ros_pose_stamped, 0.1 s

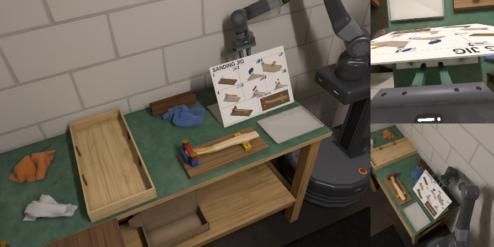R 580 -169 213, -3 36 -93, 100 7 0, 26. Base. Camera 1290 1049 1050, -21 -72 -66, -94 34 -7
pose: {position: {x: 0.5802, y: -0.1694, z: 0.2131}, orientation: {x: -0.670, y: -0.719, z: -0.125, w: 0.138}}
gripper: {position: 0.0261}
base: {forward: 0.0000, left: 0.0000, turn_left: 0.000}

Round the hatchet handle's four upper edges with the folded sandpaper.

pose: {position: {x: 0.5797, y: -0.1664, z: 0.1762}, orientation: {x: -0.667, y: -0.716, z: -0.139, w: 0.150}}
